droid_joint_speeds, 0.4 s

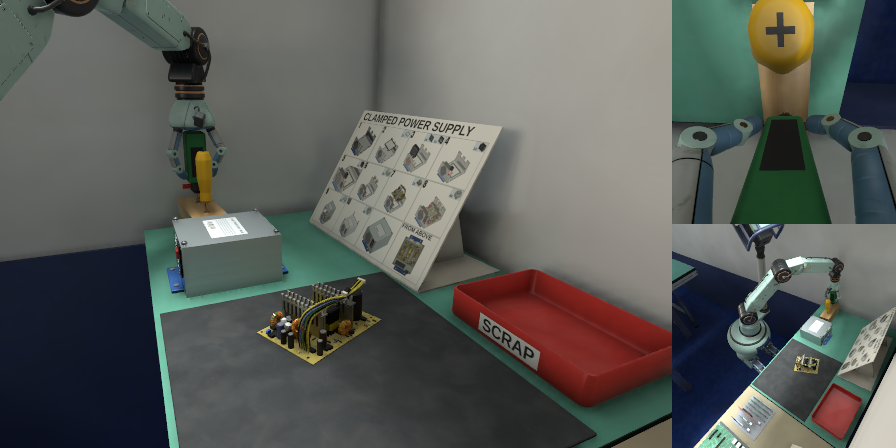R joints -55 30 70 -11 73 -96, 353 463 139, 0 0 -100, -89 46 0, 52, tips 0 -34 146, 29 17 147, -29 17 146. Torso joints 93. Base. Camera 247 -522 330, 39 87 -31, 91 -41 1

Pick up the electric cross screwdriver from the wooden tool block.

[0.00, 0.00, 0.00, 0.00, 0.00, 0.00, 0.69, 0.000, -0.002, 0.000, 0.001, -0.001, 0.000, 0.008, -0.007, 0.000, 0.000, 0.000, 0.000, 0.000]
